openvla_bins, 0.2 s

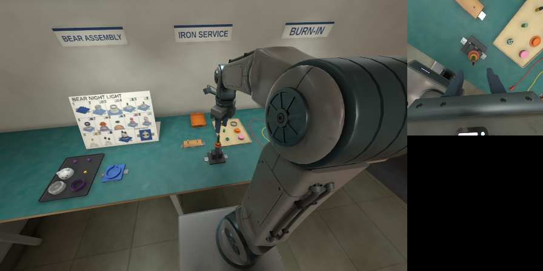R 78 -38 600, 0 70 72, 61 -57 55, 45. Camera 642, 0 -70 -72

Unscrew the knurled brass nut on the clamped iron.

124 147 148 127 136 135 105
